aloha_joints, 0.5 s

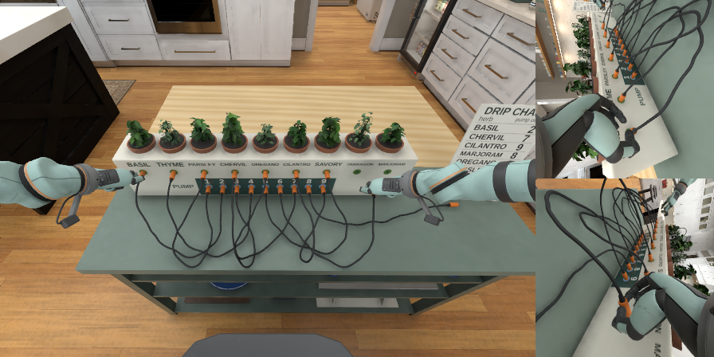R joints 85 75 -117 99 16 4 27, 518 -297 882, 49 -13 -86, 22 97 -2, 2, tips 15 29 90, 15 49 92, 5 38 52. L joints 99 85 -131 107 -26 -8 83, 507 369 931, 49 28 -82, -47 88 3, 8, tips 15 -25 90, 15 -54 92, 5 -36 62. Torso joints 285. Base. Head 0 45. Camera 117 0 1410, 65 0 -76, 0 -100 0
[1.727, 1.477, -2.294, 1.873, -0.458, -0.144, 1.449, 0.10, 0.015, -0.025, 0.090, 0.015, -0.054, 0.092, 0.005, -0.036, 0.062, 1.482, 1.300, -2.042, 1.732, 0.281, 0.062, 0.475, 0.02, 0.015, 0.029, 0.090, 0.015, 0.049, 0.092, 0.005, 0.038, 0.052, 0.285, 0.000, 0.000, 0.000, 0.000, 0.778]

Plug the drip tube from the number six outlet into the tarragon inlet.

[1.835, 1.476, -2.429, 2.121, 0.131, -0.713, 1.384, 0.10, 0.014, -0.025, 0.090, 0.014, -0.054, 0.092, 0.005, -0.036, 0.062, 1.582, 1.119, -2.149, 1.483, 0.070, 0.430, 0.515, 0.00, 0.017, 0.041, 0.084, 0.018, 0.037, 0.085, 0.005, 0.038, 0.053, 0.287, 0.000, 0.000, 0.000, -0.001, 0.777]
